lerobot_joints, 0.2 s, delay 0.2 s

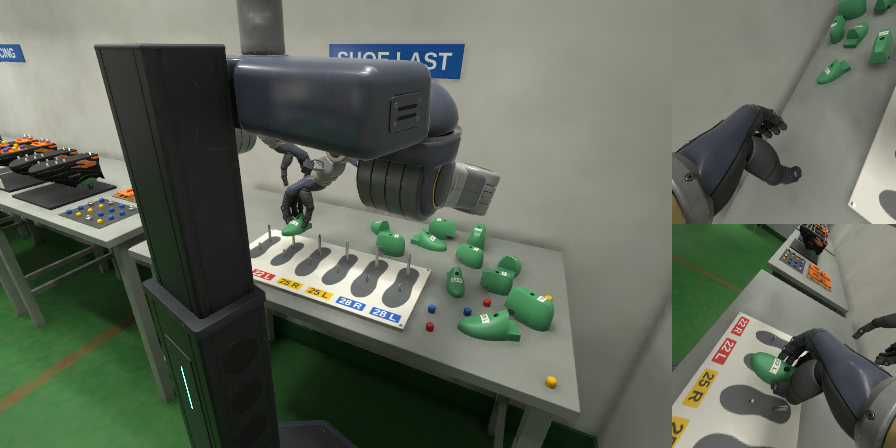R joints -7 71 -84 90 82 -60 -3, 258 203 125, -16 -3 -99, -15 99 -1, 32, tips 15 24 124, 22 72 125, 4 71 125, -13 67 122, -27 68 109. L joints 96 74 -84 107 83 -64 -12, 423 378 157, 0 0 -100, -94 34 0, 64, tips 15 -8 124, 21 -87 126, 4 -86 125, -12 -87 122, -28 -89 109. Torso joints 592. Base. Camera -311 -438 545, 67 59 -45, 66 -75 0
{"right_j1.pos": -6.5, "right_j2.pos": 70.5, "right_j3.pos": -83.7, "right_j4.pos": 90.1, "right_j5.pos": 81.7, "right_j6.pos": -59.8, "right_j7.pos": -3.4, "right_grip.pos": 34, "right_thumb_x.pos": 15.5, "right_thumb_y.pos": 24.2, "right_thumb_z.pos": 124.0, "right_index_x.pos": 21.7, "right_index_y.pos": 71.8, "right_index_z.pos": 125.4, "right_middle_x.pos": 4.2, "right_middle_y.pos": 70.9, "right_middle_z.pos": 124.8, "right_ring_x.pos": -13.0, "right_ring_y.pos": 66.6, "right_ring_z.pos": 122.0, "right_little_x.pos": -27.5, "right_little_y.pos": 68.5, "right_little_z.pos": 109.3, "left_j1.pos": 95.8, "left_j2.pos": 73.5, "left_j3.pos": -83.6, "left_j4.pos": 106.8, "left_j5.pos": 83.3, "left_j6.pos": -64.2, "left_j7.pos": -12.1, "left_grip.pos": 67, "left_thumb_x.pos": 15.2, "left_thumb_y.pos": -7.5, "left_thumb_z.pos": 124.4, "left_index_x.pos": 20.9, "left_index_y.pos": -86.5, "left_index_z.pos": 125.5, "left_middle_x.pos": 4.2, "left_middle_y.pos": -86.4, "left_middle_z.pos": 125.3, "left_ring_x.pos": -12.4, "left_ring_y.pos": -87.3, "left_ring_z.pos": 121.6, "left_little_x.pos": -27.5, "left_little_y.pos": -88.8, "left_little_z.pos": 109.0, "t1.pos": 592.0, "forward.pos": 0.0, "left.pos": 0.0, "turn_left.pos": 0.0}

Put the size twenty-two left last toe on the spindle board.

{"right_j1.pos": -13.6, "right_j2.pos": 65.9, "right_j3.pos": -84.8, "right_j4.pos": 80.8, "right_j5.pos": 82.5, "right_j6.pos": -56.7, "right_j7.pos": -13.9, "right_grip.pos": 18, "right_thumb_x.pos": 17.4, "right_thumb_y.pos": 51.6, "right_thumb_z.pos": 115.0, "right_index_x.pos": 20.9, "right_index_y.pos": 53.9, "right_index_z.pos": 120.4, "right_middle_x.pos": 4.4, "right_middle_y.pos": 63.8, "right_middle_z.pos": 122.6, "right_ring_x.pos": -13.1, "right_ring_y.pos": 65.4, "right_ring_z.pos": 121.6, "right_little_x.pos": -27.4, "right_little_y.pos": 68.3, "right_little_z.pos": 109.3, "left_j1.pos": 95.7, "left_j2.pos": 73.6, "left_j3.pos": -83.6, "left_j4.pos": 106.9, "left_j5.pos": 83.2, "left_j6.pos": -64.2, "left_j7.pos": -11.9, "left_grip.pos": 67, "left_thumb_x.pos": 15.3, "left_thumb_y.pos": -7.3, "left_thumb_z.pos": 124.4, "left_index_x.pos": 20.9, "left_index_y.pos": -86.5, "left_index_z.pos": 125.0, "left_middle_x.pos": 4.1, "left_middle_y.pos": -86.6, "left_middle_z.pos": 125.3, "left_ring_x.pos": -12.4, "left_ring_y.pos": -87.1, "left_ring_z.pos": 121.6, "left_little_x.pos": -27.2, "left_little_y.pos": -89.7, "left_little_z.pos": 109.0, "t1.pos": 591.8, "forward.pos": -0.2, "left.pos": 0.0, "turn_left.pos": 0.0}
